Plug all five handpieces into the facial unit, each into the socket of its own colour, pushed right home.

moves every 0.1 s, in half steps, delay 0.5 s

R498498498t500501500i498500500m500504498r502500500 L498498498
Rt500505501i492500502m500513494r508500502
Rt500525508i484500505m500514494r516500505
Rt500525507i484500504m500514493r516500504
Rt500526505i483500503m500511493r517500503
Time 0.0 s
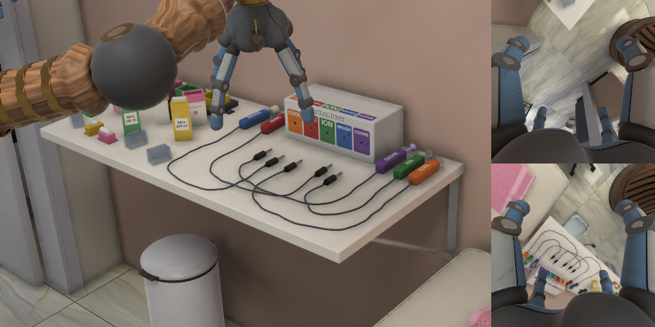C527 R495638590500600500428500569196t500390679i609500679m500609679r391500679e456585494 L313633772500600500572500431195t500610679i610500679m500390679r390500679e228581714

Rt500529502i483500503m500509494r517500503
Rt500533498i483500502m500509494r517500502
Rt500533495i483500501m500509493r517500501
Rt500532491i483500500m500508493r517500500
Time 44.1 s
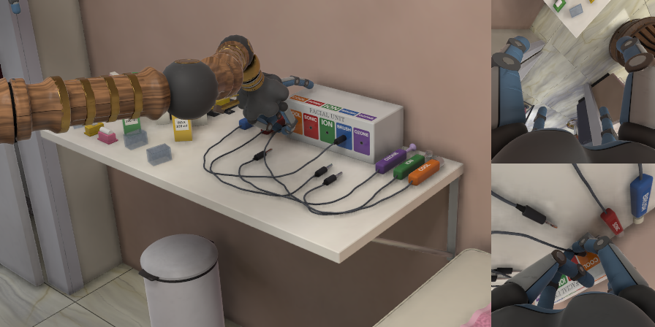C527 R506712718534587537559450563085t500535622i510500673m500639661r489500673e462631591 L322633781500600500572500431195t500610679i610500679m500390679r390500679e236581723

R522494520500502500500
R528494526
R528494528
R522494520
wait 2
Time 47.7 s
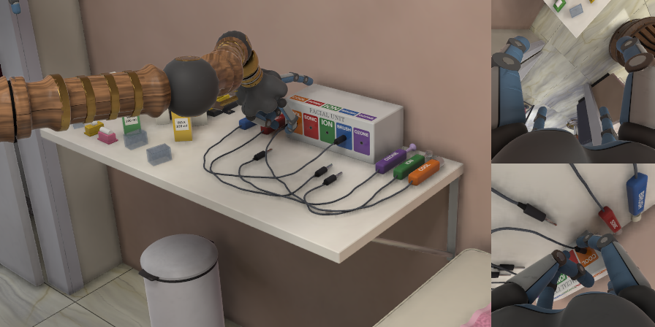C527 R504706715535586537559449563085t500535622i522500678m500639661r478500679e466627584 L322633781500600500572500431195t500610679i610500679m500390679r390500679e236581723

R558510412508500495500e512514421
R548520416506500496500e507518427
R527532436
R507538461502500498500
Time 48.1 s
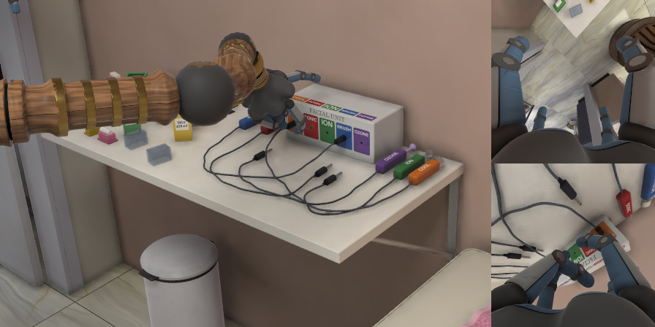C527 R513702697538583541556444561085t500535622i522500678m500639661r478500679e472626563 L322633781500600500572500431195t500610679i610500679m500390679r390500679e236581723

R497528484
R498510494500500500500
hold
hold
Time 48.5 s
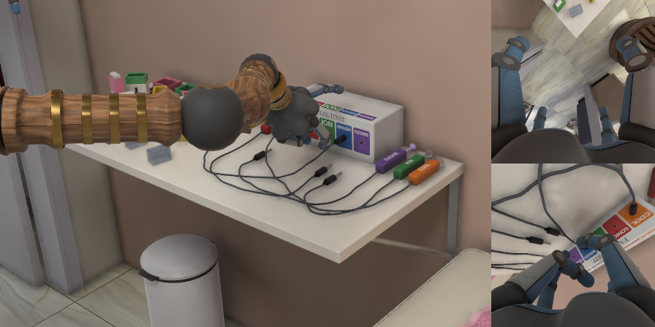C527 R525706679541579545553439558085t500535622i522500678m500639661r478500679e474629546 L322633781500600500572500431195t500610679i610500679m500390679r390500679e236581723

R506514494498498498500
R510530493496498496500
R504532498498498496500
R494524504e497512518
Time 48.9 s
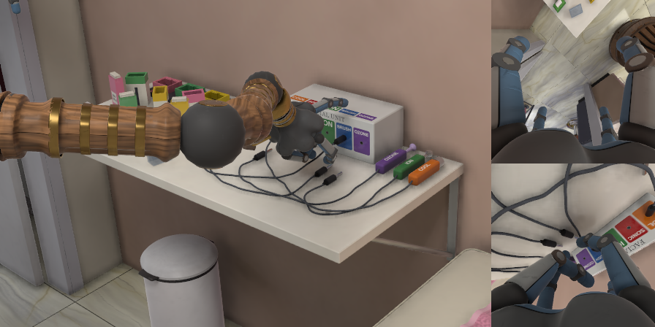C527 R525711676541579546553438558085t500535622i522500678m500639661r478500679e474632544 L322633781500600500572500431195t500610679i610500679m500390679r390500679e236581723

R488518507500500498500
R486512507
R485508509
R487506509
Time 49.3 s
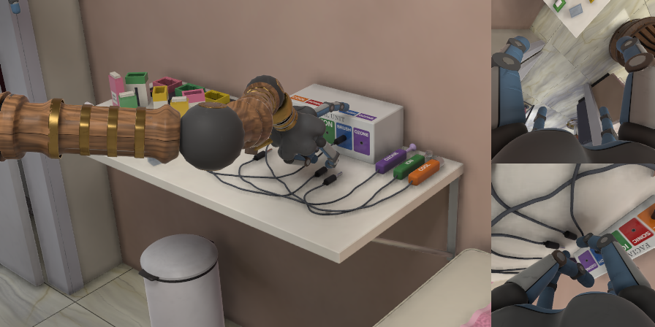C527 R526715675542579544551439560085t500535622i522500678m500639661r478500679e473635545 L322633781500600500572500431195t500610679i610500679m500390679r390500679e236581723

R490504505
hold
R504500494
R507502489
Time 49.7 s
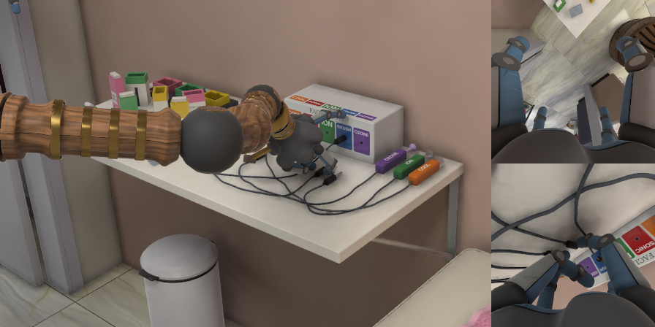C527 R524719677543579544551438560085t500535622i522500678m500639661r478500679e473636547 L322633781500600500572500431195t500610679i610500679m500390679r390500679e236581723

R505502492
Ri501499501
Ri501498501
Ri502497501
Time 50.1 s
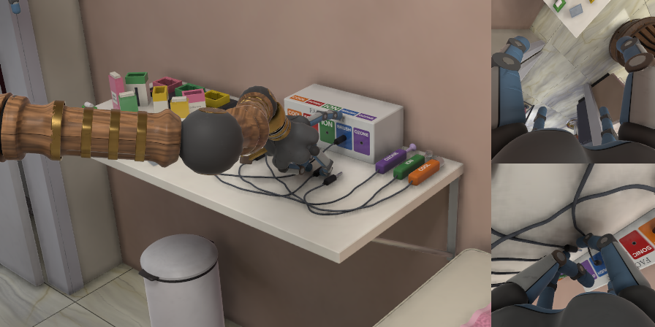C527 R523720678543579544551438560085t500535622i522501678m500639661r478500679e473637547 L322633781500600500572500431195t500610679i610500679m500390679r390500679e236581723

Rr507500499
Ri493498499
Rr507500499
Rr507500499
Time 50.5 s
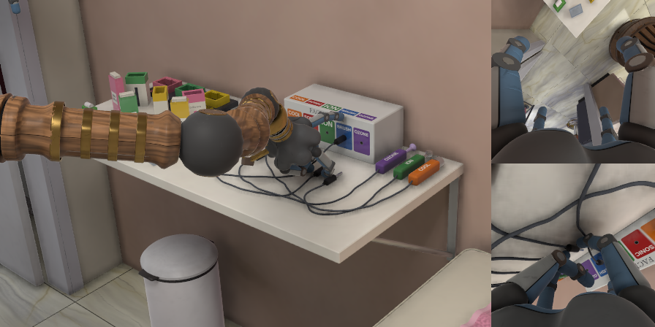C527 R524720677543579544551438560085t500535622i522501679m500639661r478500679e473637547 L322633781500600500572500431195t500610679i610500679m500390679r390500679e236581723

Ri497498500r507500499
Ri497498500r507500499
Rr507499499
Ri497498499
Rr507499499
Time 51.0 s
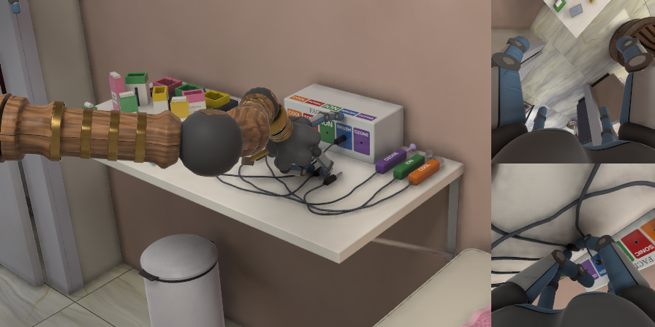C527 R524720678543579544551438560085t500535622i517500678m500639661r484500678e473637547 L322633781500600500572500431195t500610679i610500679m500390679r390500679e236581723

Rr507499498
Rr509499497
Rr511499494
Rr511498494
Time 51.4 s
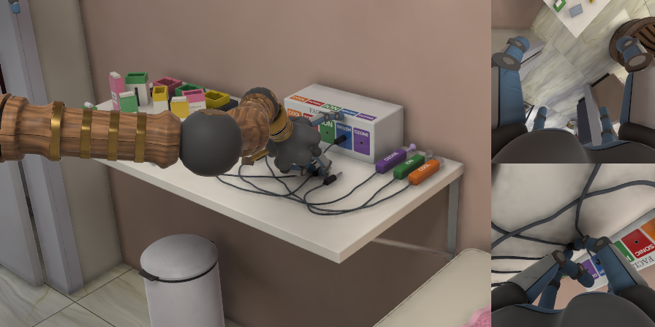C527 R524720677543579544551438560085t500535622i517500679m500639661r487500680e473637547 L322633781500600500572500431195t500610679i610500679m500390679r390500679e236581723

Ri493499499r509499494
Ri485500492r515499491
hold
Ri487499492
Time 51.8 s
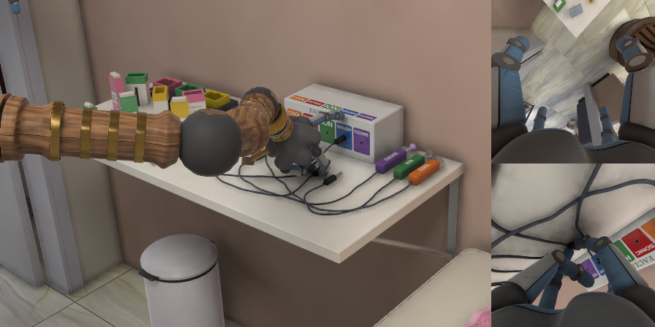C527 R524720677543579544551438560085t500535622i518500680m500639661r489500681e473637547 L322633781500600500572500431195t500610679i610500679m500390679r390500679e237581723

hold
hold
hold
hold
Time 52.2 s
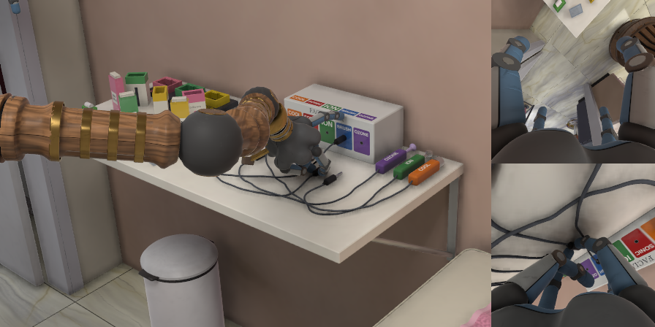C527 R524720677543579544551438560085t500535622i517500680m500639661r488500680e473637547 L322633781500600500572500431195t500610679i610500679m500390679r390500679e237581723

hold
hold
R502490498
R504474496
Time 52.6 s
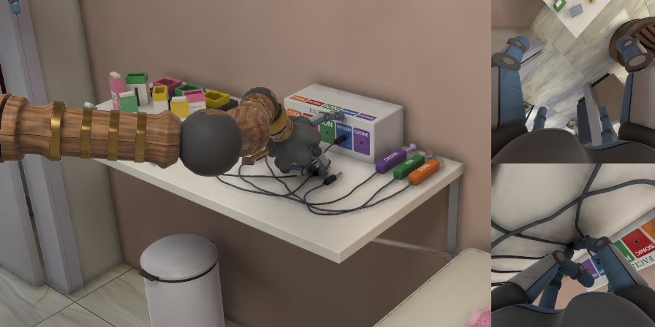C527 R524720677543579544551438560085t500535622i517500679m500639661r489500680e473637547 L322633781500600500572500431195t500610679i610500679m500390679r390500679e236581723

R502450496e504470500
R496434502e507458508
R480436528502502502500e504464530
R464452553
R453472574502502502500
R450494580e488508581
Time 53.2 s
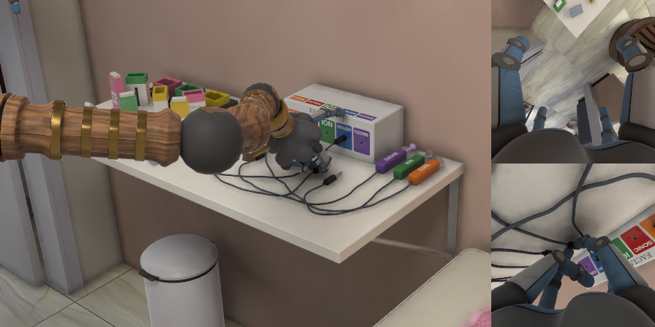C527 R525715677543579544551438560085t500535622i517499679m500639661r489499680e473634546 L322633781500600500572500431195t500610679i610500679m500390679r390500679e236581723

R456508581502502502500e484510587
R468512579502502502500
R488518561
R507518540
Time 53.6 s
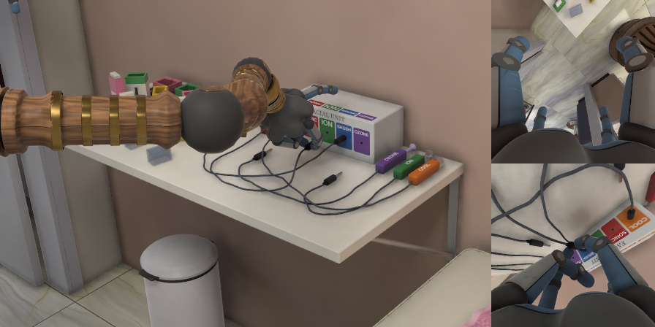C527 R518704687543579545552438559085t500535622i517499679m500639661r489499680e474629554 L322633781500600500572500431195t500610679i610500679m500390679r390500679e236581723

R509512517
R504504502
hold
hold
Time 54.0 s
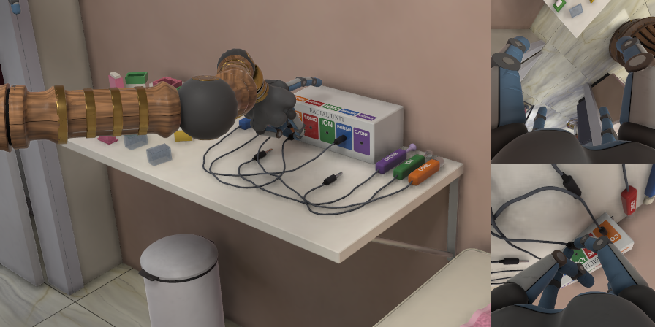C527 R511707704542579545554439558085t500535622i517499679m500639661r489499680e470631570 L322633781500600500572500431195t500610679i610500679m500390679r390500679e236581723

hold
hold
R500500498
hold
